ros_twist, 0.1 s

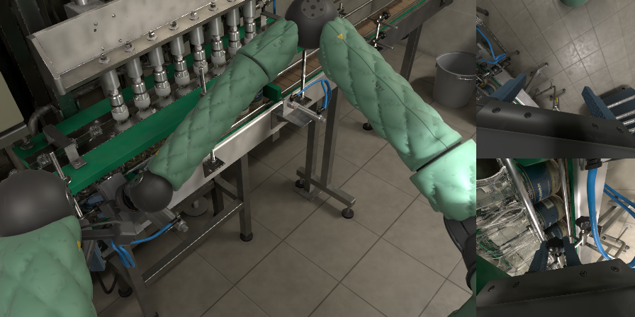R 884 -410 987, 75 -32 -57, -43 42 -80, 29. L 765 -58 1190, 0 0 -100, 0 100 0, 110. Camera 515 264 1770, 4 -72 -69, -100 0 -5

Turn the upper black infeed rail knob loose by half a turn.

right_twist: {linear: {x: 0.000, y: 0.000, z: -0.004}, angular: {x: 0.15, y: 0.14, z: -0.01}}
right_gripper: {position: 0.044}
left_twist: {linear: {x: 0.005, y: -0.003, z: -0.003}, angular: {x: 0.00, y: 0.00, z: 0.00}}
left_gripper: {position: 0.110}
